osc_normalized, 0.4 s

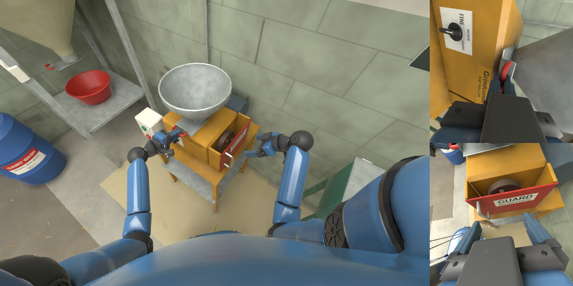R 484 -248 962, 47 47 -74, 71 -71 0, 94. L 621 86 944, 66 -66 -34, 24 -24 94, 12. Camera 99 -11 1621, 54 -9 -84, -16 -99 0

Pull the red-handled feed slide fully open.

[0.001, -0.001, 0.000, 0.000, 0.000, 0.000, -1.00, -0.100, 0.099, 0.001, 0.000, 0.000, 0.000, 0.99]
